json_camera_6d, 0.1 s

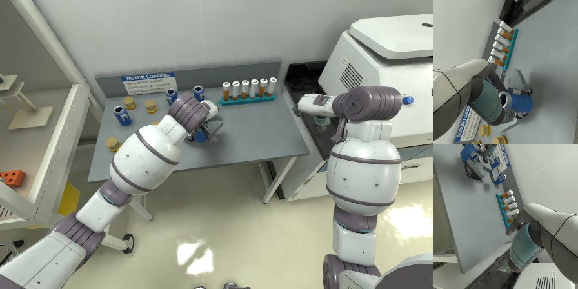R 328 -87 705, 31 27 91, -68 -60 41, 40, tips 22 17 153, 22 99 154, 9 54 93. L -66 -75 774, -33 34 88, -54 70 -47, 27, tips 22 -25 153, 22 -90 154, 9 -56 79. Base. Camera 1499, 0 -56 -83
{"right": {"position": [0.328, -0.087, 0.705], "rotation": [-0.661, 0.750, 0.005, -0.683, -0.605, 0.409], "gripper": 0.040, "thumb": [0.022, 0.017, 0.153], "index": [0.022, 0.099, 0.154], "middle": [0.009, 0.054, 0.093]}, "left": {"position": [-0.066, -0.075, 0.774], "rotation": [0.778, 0.627, 0.044, -0.538, 0.700, -0.469], "gripper": 0.027, "thumb": [0.022, -0.025, 0.153], "index": [0.022, -0.090, 0.154], "middle": [0.009, -0.056, 0.079]}, "base": [0.000, 0.000, 0.000]}

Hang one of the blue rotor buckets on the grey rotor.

{"right": {"position": [0.328, -0.087, 0.705], "rotation": [-0.661, 0.750, 0.005, -0.683, -0.605, 0.409], "gripper": 0.040, "thumb": [0.022, 0.016, 0.153], "index": [0.022, 0.100, 0.154], "middle": [0.008, 0.054, 0.093]}, "left": {"position": [-0.066, -0.065, 0.788], "rotation": [0.778, 0.627, 0.045, -0.538, 0.702, -0.467], "gripper": 0.012, "thumb": [0.023, -0.048, 0.148], "index": [0.025, -0.067, 0.149], "middle": [0.009, -0.056, 0.079]}, "base": [0.000, 0.000, 0.000]}
